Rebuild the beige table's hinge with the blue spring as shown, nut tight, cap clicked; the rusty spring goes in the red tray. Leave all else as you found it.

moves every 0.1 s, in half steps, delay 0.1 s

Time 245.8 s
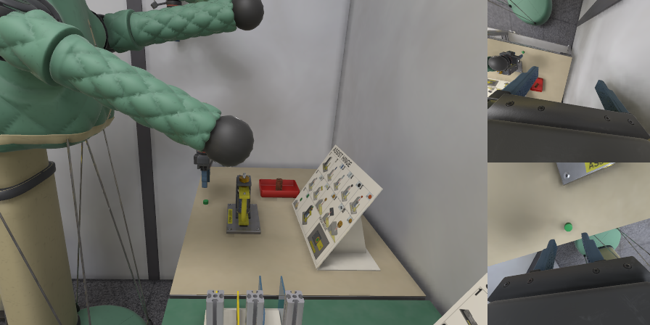C520 R467640545500600499498499400048e491556425 L421499638500600500498500600110e499473547

R498540498502488498500
hold
hold
R498496498500500500500
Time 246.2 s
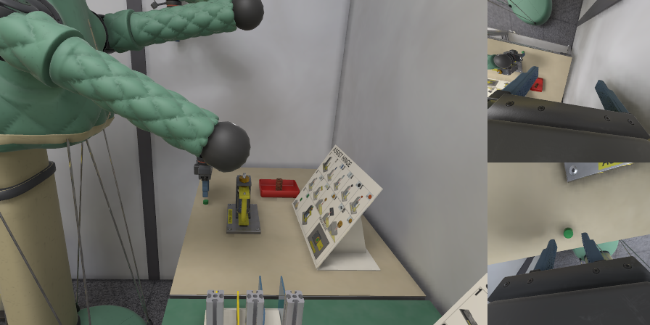C520 R467645545500600500503500400048e490558425 L421499639500600500498500600110e499473547

hold
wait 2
R498510500
R498524500
R498538500
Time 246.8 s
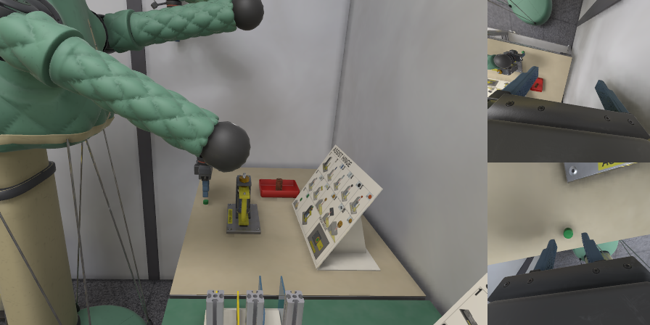C520 R467647545500600500503500400048e489559426 L421499639500600500498500600110e499473547

R498542498
R498536498e492514507
R497522497
R500506500
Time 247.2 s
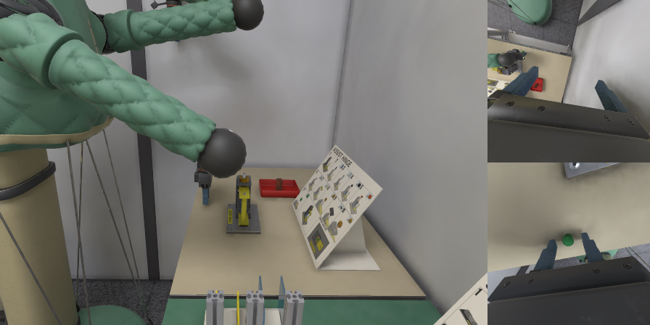C520 R467655545500600500503500400048e487562427 L421499639500600500498500600110e499473547

hold
hold
hold
R498498498500500500460
R498498498500500500460
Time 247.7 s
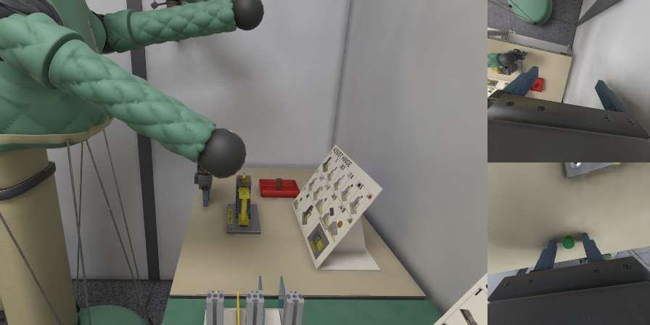C520 R467655545500600500503500400048e487562427 L421499639500600500498500600110e499473547

R497498497500500500460
R496496499500500500471
hold
hold
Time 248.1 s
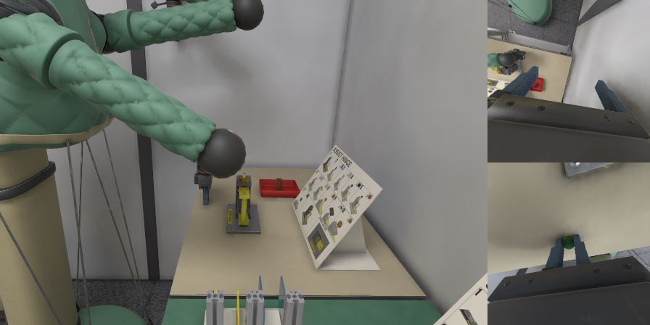C520 R467655545500600500503500400020e487562427 L421499639500600500498500600110e499473547

R498488498
R498468498
R498438498
R498408500
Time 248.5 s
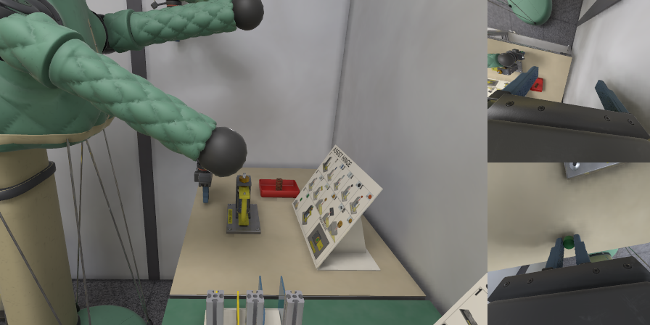C520 R467649545500600500503500400020e489560426 L421499639500600500498500600110e499473547

R498388498e526446493
R498382498e528438494
R501380496
R506384493
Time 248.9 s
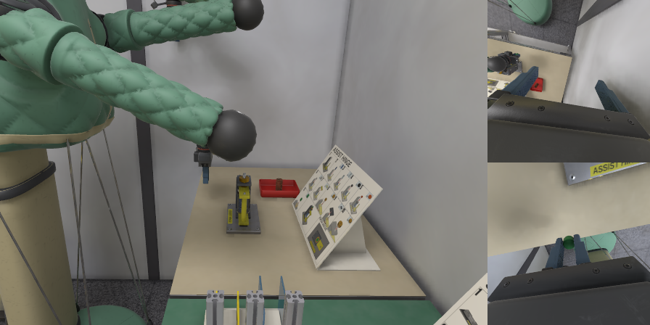C520 R467626545500600500503500400020e494548424 L421499639500600500498500600110e499473547

R521390480
R543402464500500500500
R563424448
R577454437
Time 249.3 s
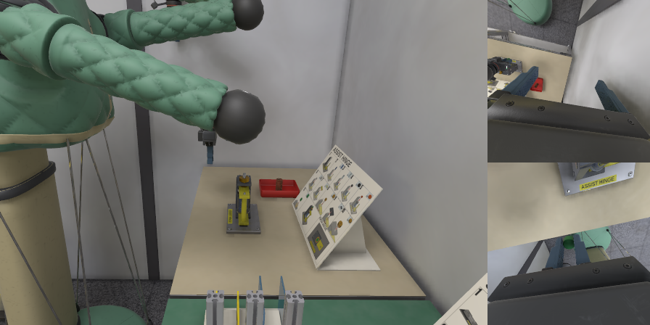C520 R475607538500600500503500400020e497536416 L421499639500600500498500600110e499473547

R589476431e498464424
R589492430e494472427
R589494430e490478432
R586498433e488486436
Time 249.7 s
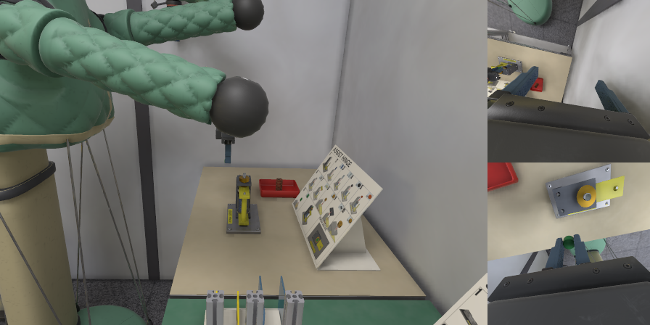C520 R494604524500600500503500400020e496530400 L421499638500600500498500600110e499473547

R569506446e490492455
R545520463
R521524480
hold
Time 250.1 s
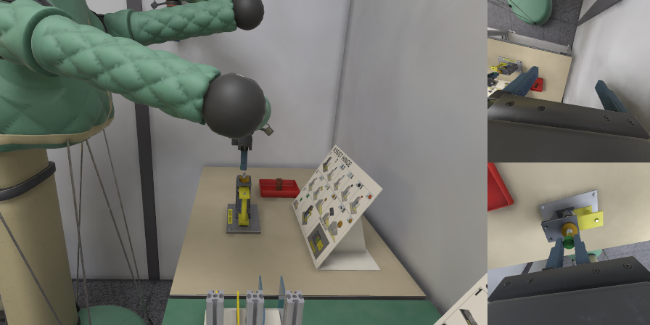C520 R505607516500600500503500400020e494529393 L421499638500600500498500600110e499473548

hold
R496498499
hold
hold
R500500498
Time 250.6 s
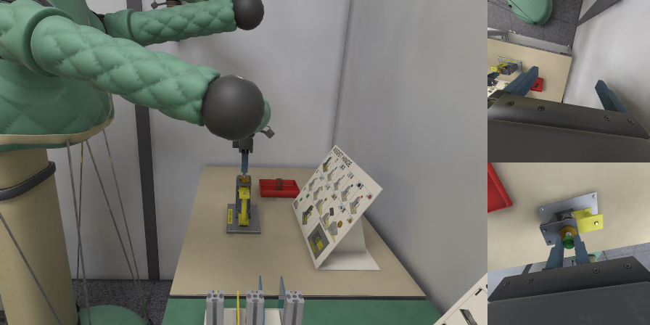C520 R505608516500600500503500400020e494529393 L421499639500600500498500600110e499473548

R502504498
R500510498
R498512500
hold
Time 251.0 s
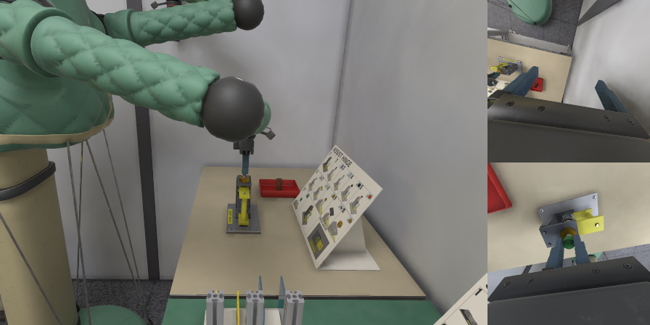C520 R505610516500600500503500400020e494531393 L421499638500600500498500600110e499473548

hold
R497498497
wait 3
R498502498
R498508498
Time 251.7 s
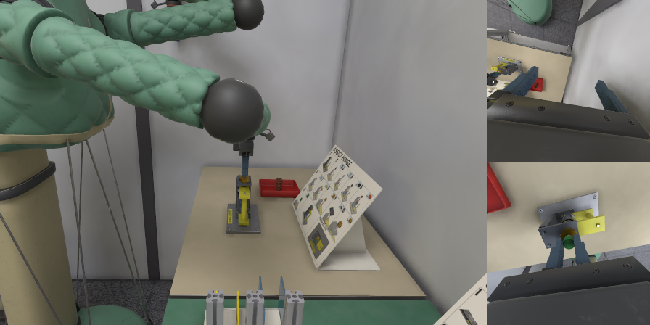C520 R505611516500600500503500400020e494531393 L421499638500600500498500600110e499473548

R498510500
R498510500
R498512498
R498516498
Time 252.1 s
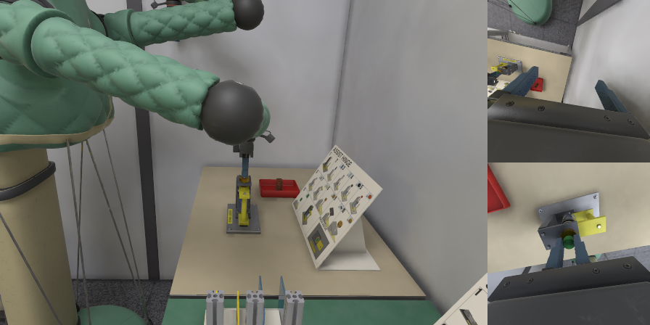C520 R505612516500600500503500400020e494532393 L421499638500600500498500600110e499473548

hold
hold
R498510498
R498504498
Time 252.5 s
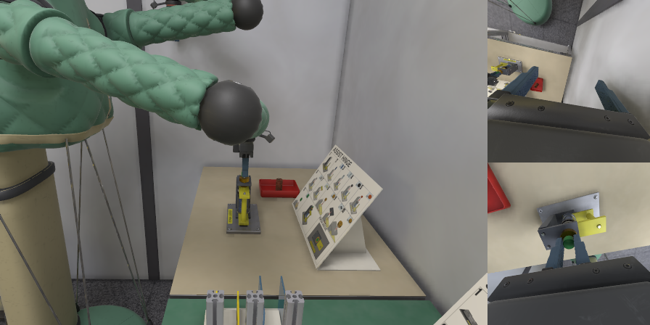C520 R505612516500600500503500400020e494532394 L421499638500600500498500600110e499473547

R498502498
R498500498
hold
hold
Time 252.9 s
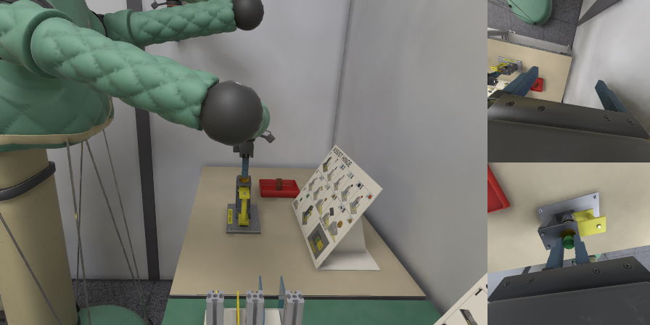C520 R505612516500600500503500400020e494532393 L422499639500600500498500600110e499473547

R498496498
R498494498
hold
hold
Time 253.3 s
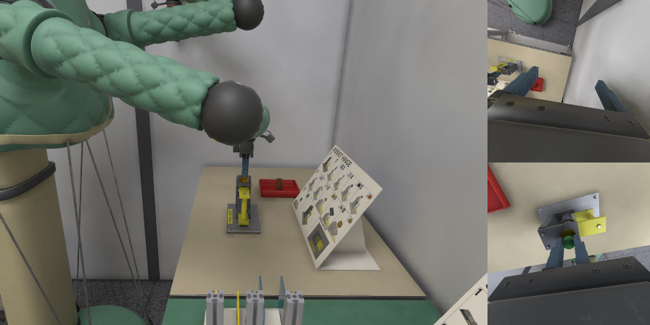C520 R505612516500600500503500400020e494532393 L421499639500600500498500600110e499473548

hold
R498492498500500500540
R498492498500500500540
R498494498500500500540
R496498499500500500522
